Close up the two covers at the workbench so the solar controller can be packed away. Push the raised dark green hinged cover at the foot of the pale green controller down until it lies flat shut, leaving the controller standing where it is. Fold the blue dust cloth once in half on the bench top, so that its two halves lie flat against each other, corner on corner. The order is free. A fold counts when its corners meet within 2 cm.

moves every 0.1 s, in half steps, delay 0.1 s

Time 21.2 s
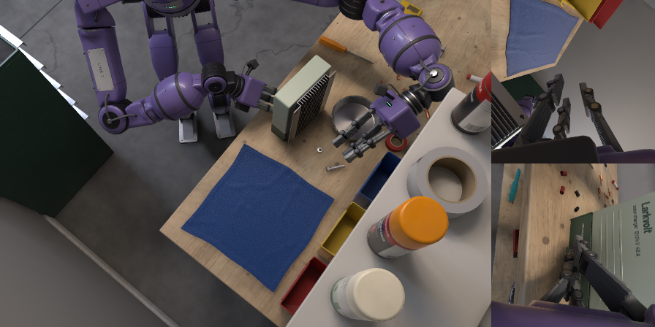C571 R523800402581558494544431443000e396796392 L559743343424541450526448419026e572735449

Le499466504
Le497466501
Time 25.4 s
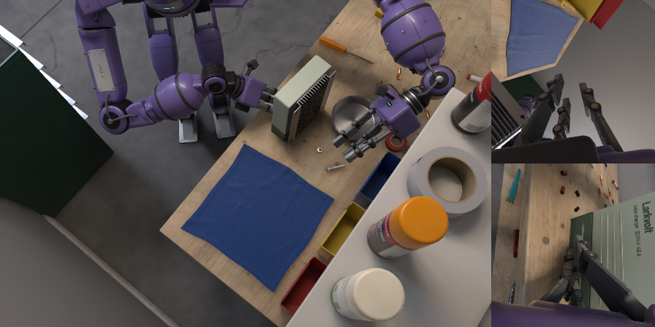C571 R523800402581558494544431443000e397796392 L559743343424541449526448419026e567706448

hold
hold
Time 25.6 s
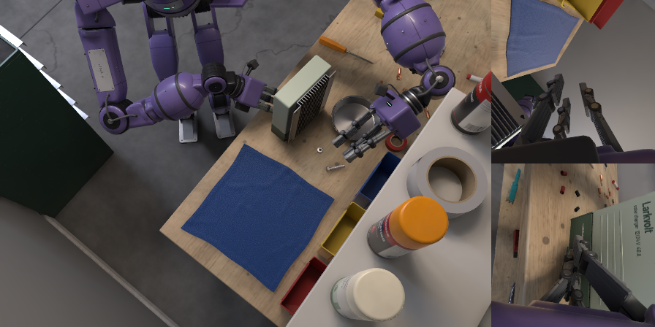C571 R523800402581558494544431443000e397796392 L559743343424541449526448419026e567706448

R484488513 L498514493502504494500
R465478523501502498500 L497528486502506490500
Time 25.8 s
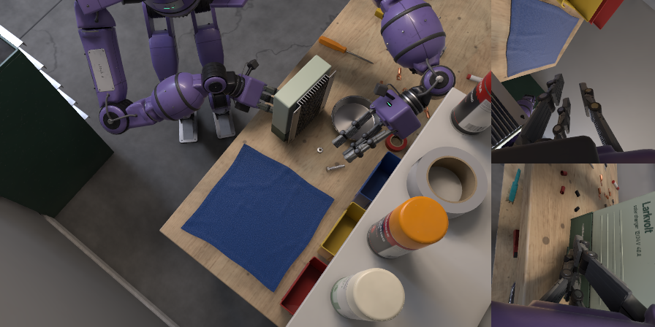C571 R522798404582558494544431443000e396796392 L559744342424542451524448418026e566706446

R445480503506514500500 L492538482504510484500e491510467
R435484475513524505510 L491542484506510479500e494512466
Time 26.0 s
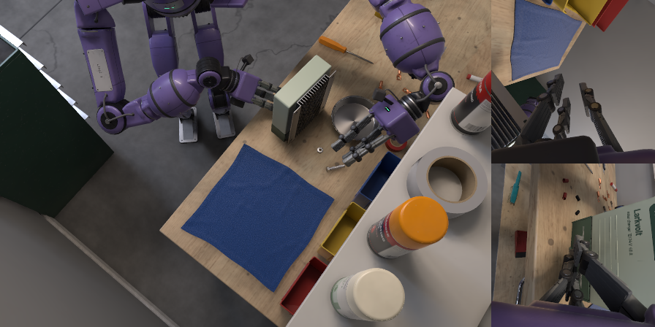C571 R518797405582557492543431441000e394797393 L558747341425545452521448417026e566706445

R442490463518528509509 L493544484507510477500e491508467
R453494461520530510511 L492540486506510479500e491506469
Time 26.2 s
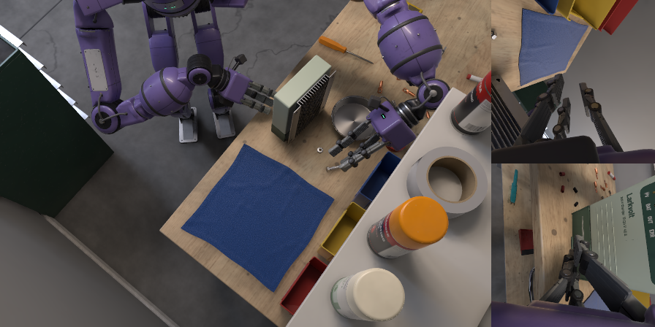C571 R511795401579560487538436433000e390798393 L557752339427553457513448415026e565707441

R462494460519530512500 L494538489506510479500e490504475
R466496461518530513514 L494538489507510477500
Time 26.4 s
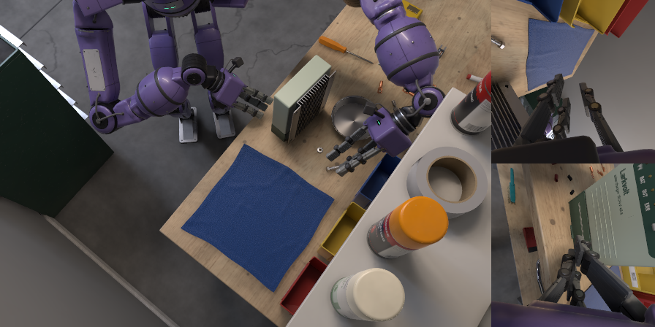C571 R506794397576563483532442425001e388798393 L557756338429559461505450414026e564708437

R471496465518530515500 L494534489507510477500
R474496467518530515508 L493534491507510477500
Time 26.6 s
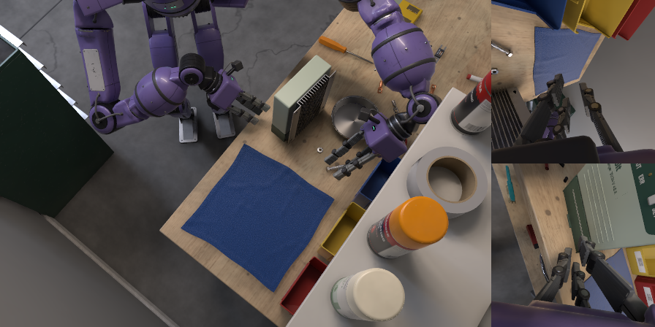C571 R502794392568570479524451416008e390796392 L556761336435568467495452412026e562708433

R478494468518528515500 L495532492507510477500
R482496469520528516507 L495530492507510477500
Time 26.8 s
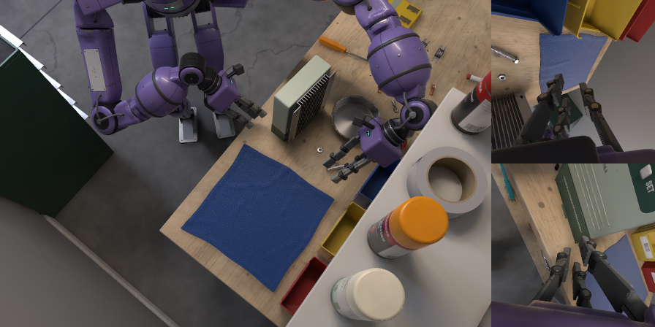C571 R499793389564574477519457412016e391796392 L555764335438573470489454412026e561708432

R484496470518528515500e522458470 L495530492506510479500
R485496471517528517500e511436455 L495530492506510479500
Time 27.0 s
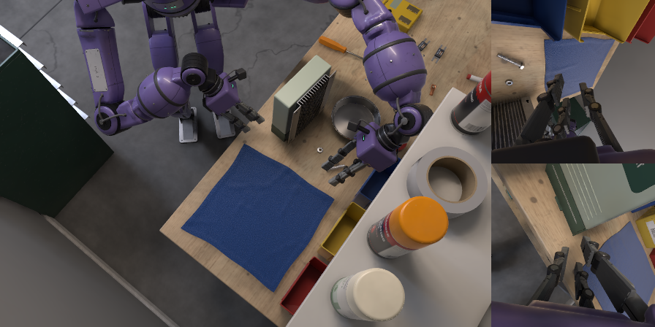C571 R498793386557579477511465407019e394794390 L555767334444578474482458411026e559707429

R487494472517528517500e510426452 L495528490507510477500e487500478
R489494472518528515504e510424457 L495528492507510477500e488504480
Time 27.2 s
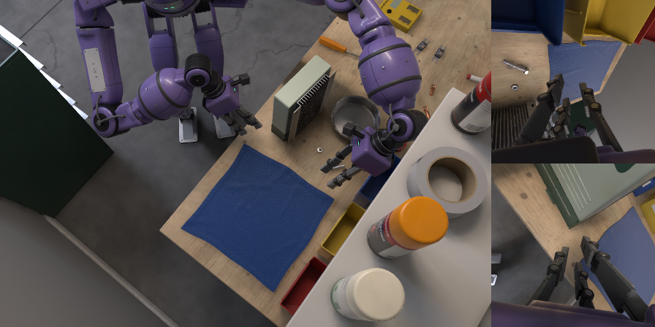C571 R496792382547585476501472404019e396783383 L554771333451585479473463411026e557707425

R491496473518528515500e511426461 L496530494507508477500
R493496474517528517500e513424466 L495526492507508477500
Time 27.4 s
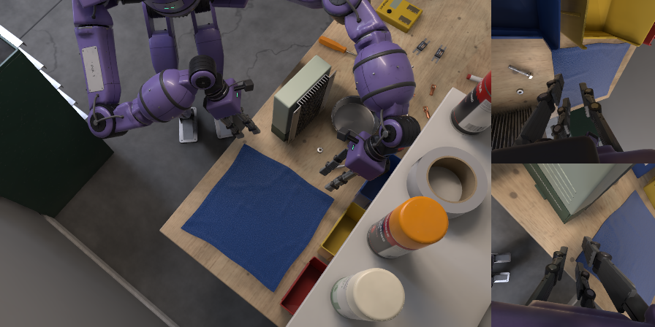C571 R495792380541588477494477403023e396779380 L554774333456588482469466411026e556707424

R495494474517528517500e515424472 L495524492507510477500
R497494475518528515503e521436480 L497524492507510477500
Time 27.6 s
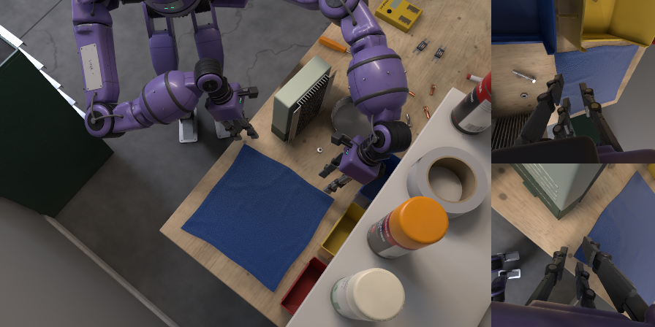C571 R494791377533592479485483403023e398771377 L553776332464592486463472412026e554706422

R500494477518526515500e524440483 L497524492506510479500e484502479
R502494477518526515500e524434483 L497522492506510479500e488506480
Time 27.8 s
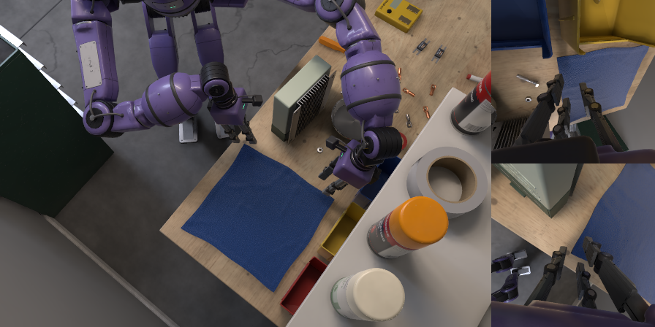C571 R494791374525595482475489404026e400763374 L553779331471595489457477413026e552705419

R502494477517528517500e526438488 L498524493507510477500e483504478
R502494477517528517500e530442494 L497522492507510477500
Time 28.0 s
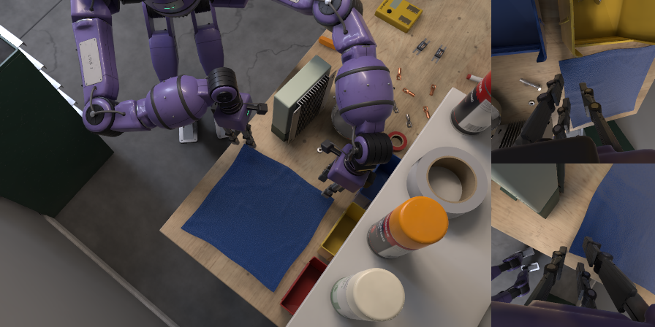C571 R494790371515598488463494407026e404753372 L552782330481598493451485414026e549706415

R504494478518528515500e533448498 L497522492507510477500
R506494479516526515500e532452500 L497520492506508479500e481502478
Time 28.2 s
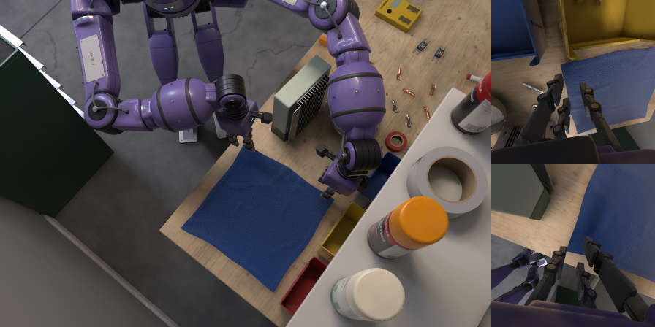C571 R494790369509599492456497410026e406750372 L552784329488599496447490416026e548706414

R505496482512522513500e532458501 L498518495507506481500e485508483
R505494487507516509500e525470503 L497510497505506487500e492506488
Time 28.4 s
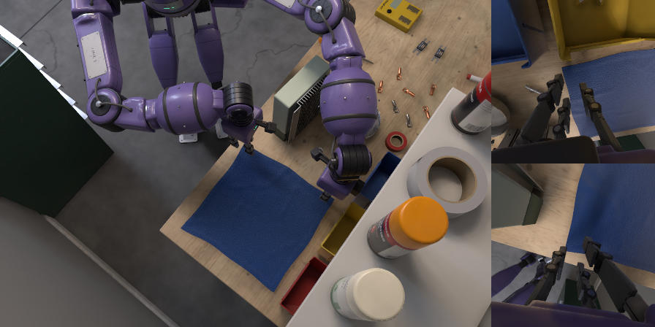C571 R495789367503600497447499415026e409744372 L552787328495600498444496417026e546706412

R502496494504508506500 L498506499
R500500500 L500502500501502498500
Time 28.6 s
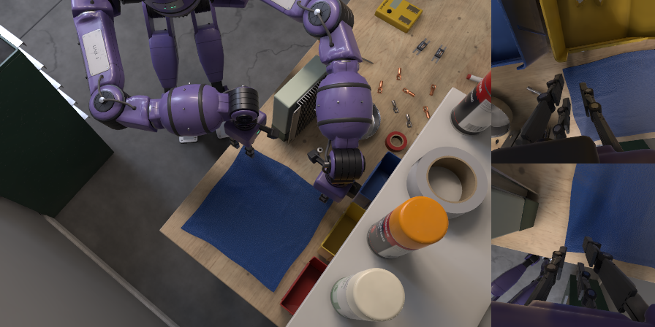C571 R496789366500600500443500418026e412741372 L551787328500600500443500418026e545707410

hold
hold
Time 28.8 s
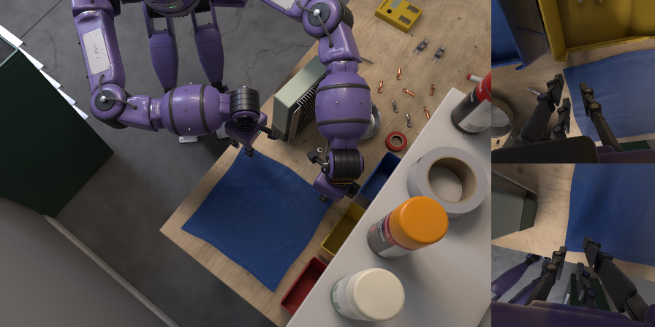C571 R496789366499600500443500418026e413740372 L551788328500600500442500418026e544707410

R501516498 L498518499
R501534496499502497500 L498536499
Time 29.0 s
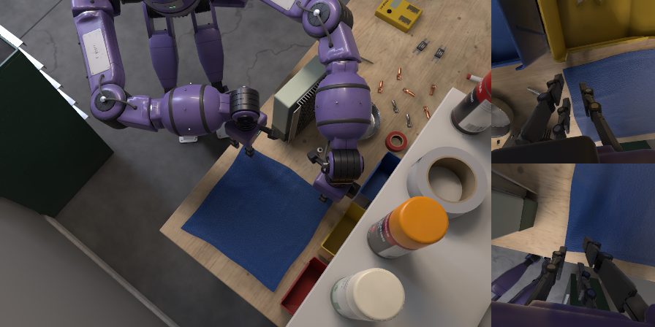C571 R495790366499600500443500418026e413741372 L551789328500600500442500418026e544708410

R501548496 L498552499500498500500
R501552496 L499556497
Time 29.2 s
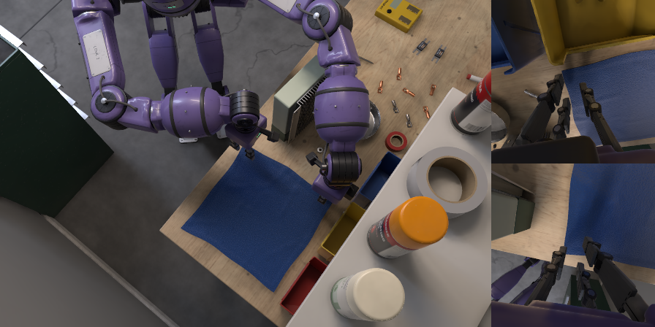C571 R496795365500600500442500419026e412744372 L551794328500600500443500418026e545710409

R501546498 L500548500
R500530500 L502534501
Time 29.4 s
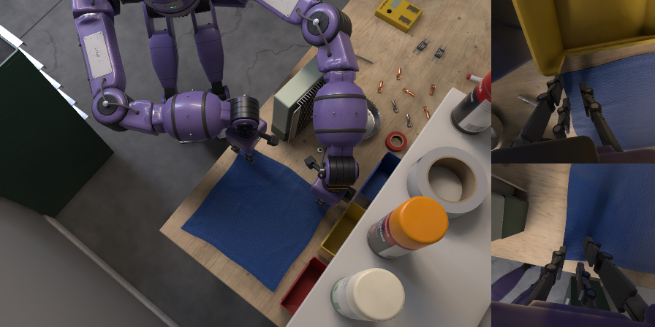C571 R496800365500600500442500419026e412746373 L551799328500600500443500418026e544712408

R500518500 L500522500
R500514500 L498512499
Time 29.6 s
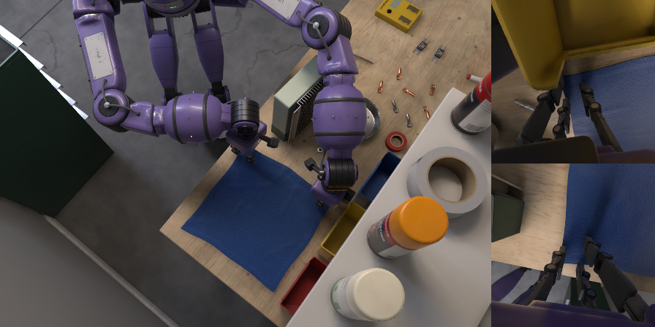C571 R496802365500600500442500419026e412747373 L551802328500600500443500418026e545714408

L500506500
hold
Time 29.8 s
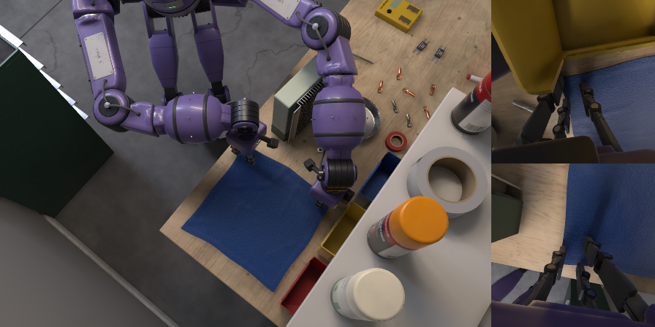C571 R496803365500600499442500419026e412748373 L551803328500600500443500418026e544715407

R500506500
hold
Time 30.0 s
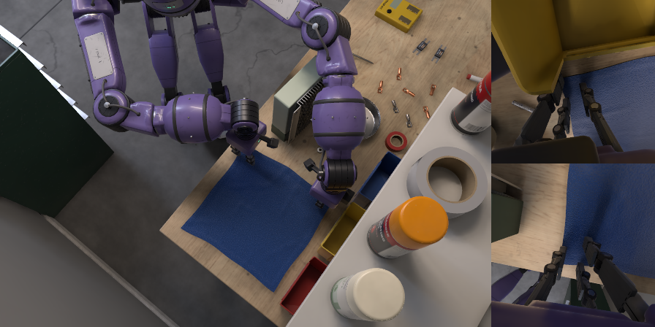C571 R496803365500600499442500419026e412748373 L551803328500600500443500418026e544715407

R500506500500500500492 L500506500500500500492
R499506497 L499506497
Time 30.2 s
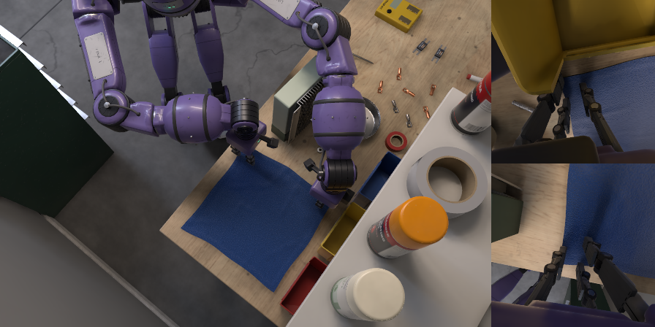C571 R496803365501600499442500419026e412748373 L551803328500600500443500418026e544715407

R498506495502500501490 L498506495500500500490
R494508493502500501490 L496508494
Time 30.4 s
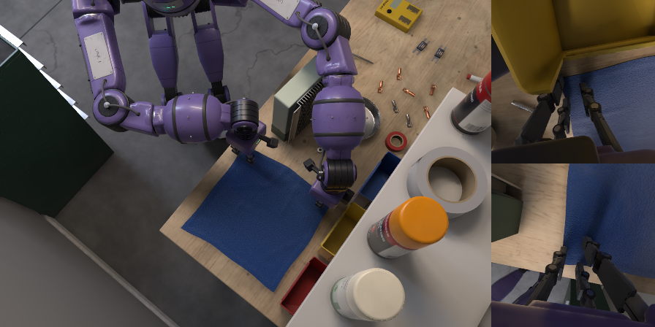C571 R496803365501600499442500419017e412748373 L551803327500600500443500418026e544715407

R494508493500500500492 L494508493
R494508493 L496508494500500500492
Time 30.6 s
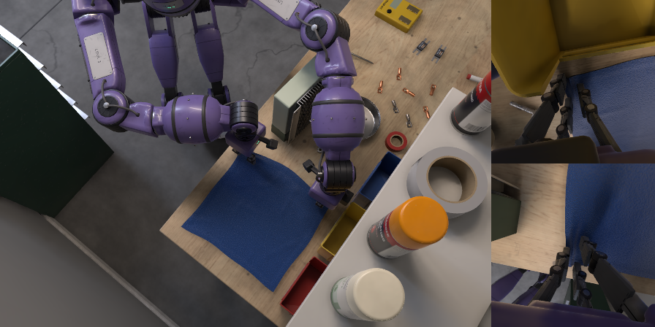C571 R495803364501600500442500419011e411748373 L550803327500600500443500418016e544715407

R494508493502500501495 L497508492500500500492
R495508492 L497508492
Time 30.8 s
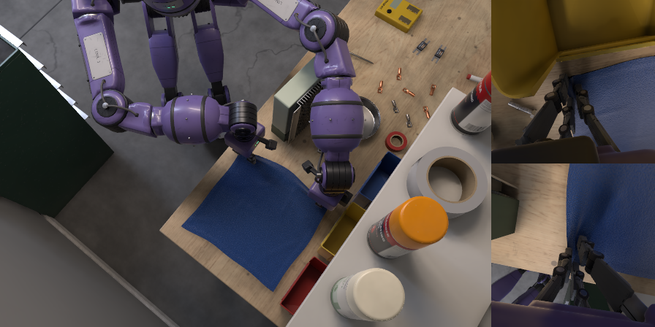C571 R495804364501600500442500419000e411749373 L550803326500600500443500418007e543716406

R495508492 L497508492500500500495
hold
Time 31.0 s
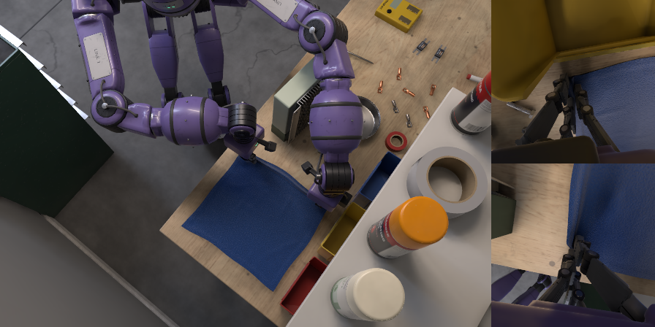C571 R494804363501600500442501419000e410749373 L549804325500600500443500418001e543716405

hold
hold
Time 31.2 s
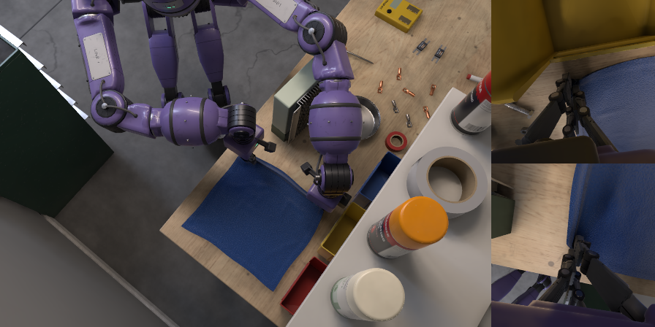C571 R494804362501600500442501419000e410749373 L549804325500600500443500418000e542716405

hold
hold
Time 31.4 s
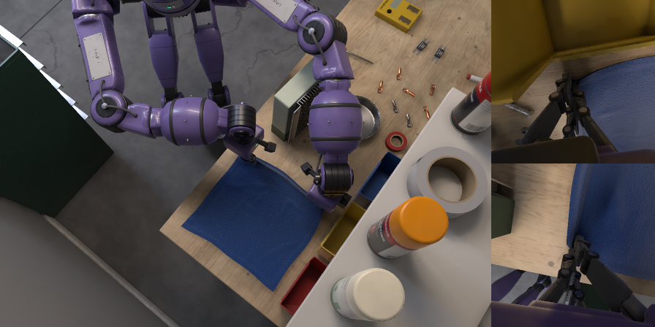C571 R494804362501600500442501419000e410749373 L549804325500600500443500418000e542716405

R496504499499500502500 L501504496
R494492498497500501500 L500492494496500499500
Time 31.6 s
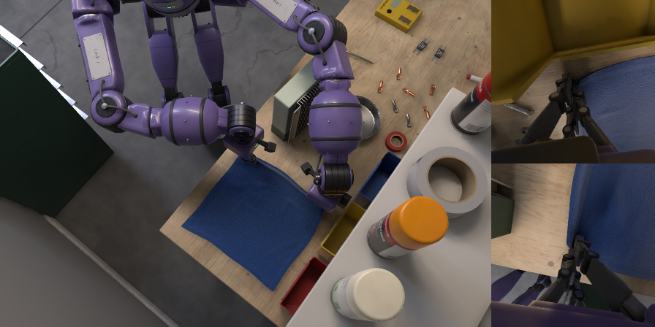C571 R494804362501600499442500419000e410749373 L549804325500600500443500418000e542716405

R491478495496498500500 L497478490494500500500
R485460488491498501500 L494458487489500502500
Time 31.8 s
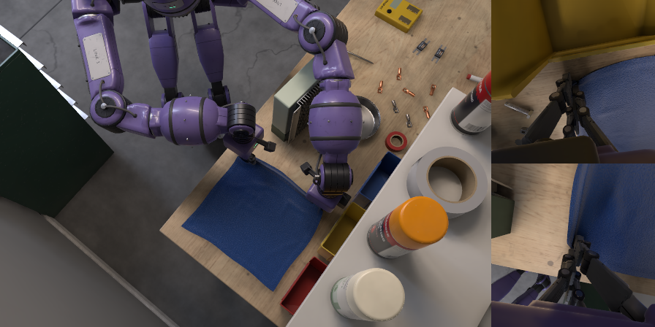C571 R494802362502600498442499419000e410748372 L548803325500600499443499418000e543716405

R481446482487500501500 L490444481484500502500e511466521
R477440476483500500500 L485438473481500504500e507466520
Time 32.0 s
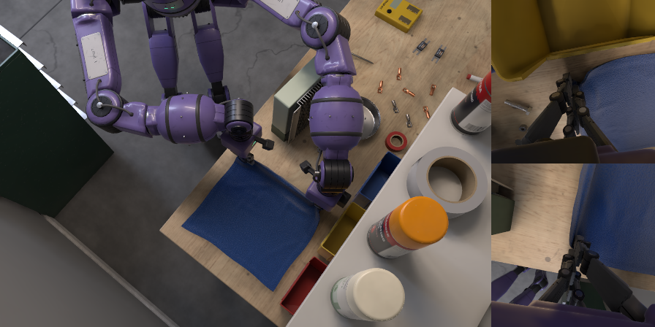C571 R493798360502600494442496419000e408746372 L547798323498600494442494418000e544713407

R470442467481500499500 L478440464479500505500e506472517
R463446458477500498500 L472444451472500506500e507474516
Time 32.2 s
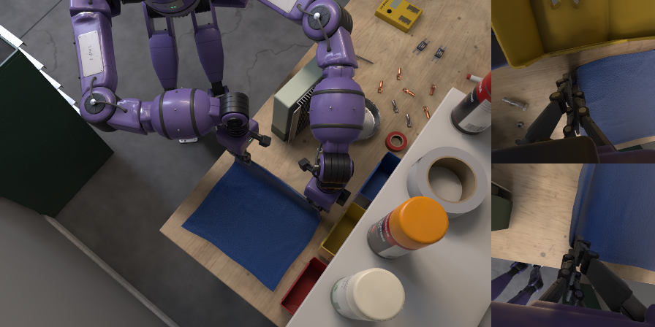C571 R490791357502599486442490419000e406742371 L545791320497599487442488419000e544710409

R457454449475500497500 L466452444469500507500
R458470452477500498500 L470468450474500505500
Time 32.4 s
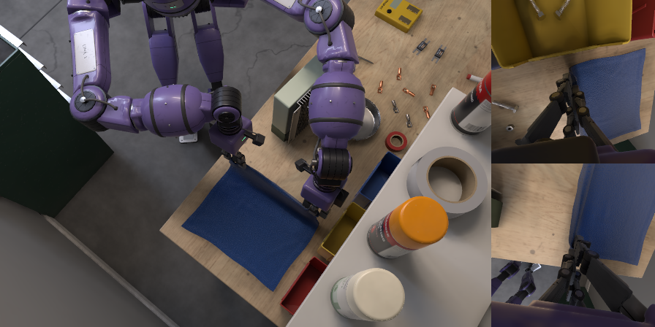C571 R485784350504597475442482421000e399736370 L540784313493596474443475422000e545706411

R466484461481500499500 L477484459480500503500
R481494478 L488494474486500503500
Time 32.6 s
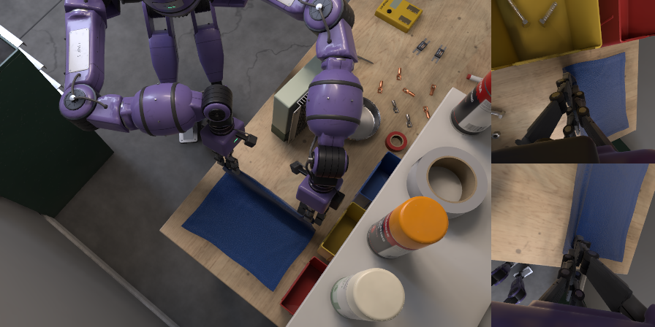C571 R481782346505594468441477422000e395735369 L536782309491594468443469424000e545706411

hold
R497500501499500502500
